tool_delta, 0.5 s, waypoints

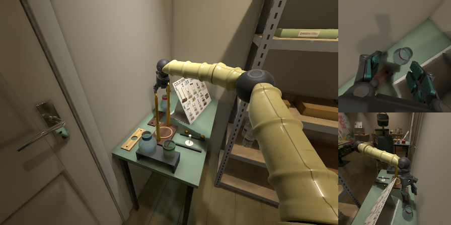R -54 408 900, -11 89 44, 98 2 20, 74. Head -3 33. Camera 1274, 0 54 84, 100 0 0

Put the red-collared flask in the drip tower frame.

R526529529490498512500
